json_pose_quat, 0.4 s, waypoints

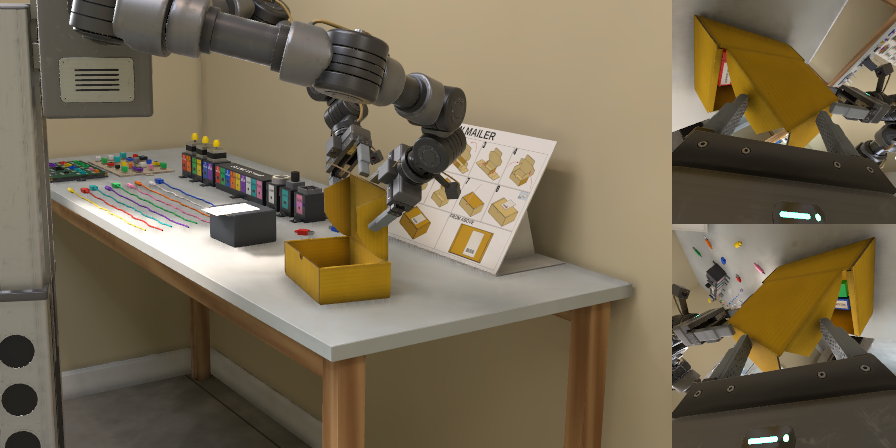R 541 -39 181, -37 71 -60, -17 -69 -70, 96. L 519 107 181, -11 -79 -60, 40 -59 71, 96. Base. Camera 116 -1924 595, 18 96 -23, 98 -18 1
{"right": {"position": [0.541, -0.039, 0.181], "rotation": [0.394, -0.895, 0.004, 0.209], "gripper": 0.096}, "left": {"position": [0.519, 0.107, 0.181], "rotation": [0.425, 0.880, 0.159, -0.138], "gripper": 0.096}, "base": [0.000, 0.000, 0.000]}

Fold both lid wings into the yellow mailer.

{"right": {"position": [0.505, -0.043, 0.166], "rotation": [0.394, -0.915, -0.066, 0.057]}, "left": {"position": [0.484, 0.098, 0.167], "rotation": [0.412, 0.906, 0.091, 0.003]}}
